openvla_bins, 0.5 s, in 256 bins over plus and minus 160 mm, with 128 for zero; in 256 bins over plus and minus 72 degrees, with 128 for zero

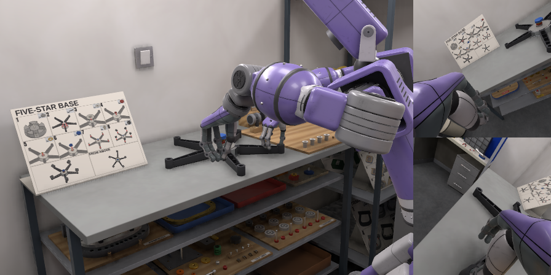R 264 25 1730, 4 96 29, -83 19 -52, 56, tips 13 10 124, 24 81 125, 6 81 125, -10 40 66. L 37 43 1094, 4 96 29, 75 16 -64, 0, tips 14 -41 123, 22 -50 125, 4 -50 125, -13 -51 122. Base. Camera 582, -4 -96 -29

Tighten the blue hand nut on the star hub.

128 130 123 128 128 128 145 129 129 128 128 128 128 128 128 128 128 128 128 128 128 128 128 128 128 0 128 128 128 128 128 128 128 128 128 128 128 128 128 128 128
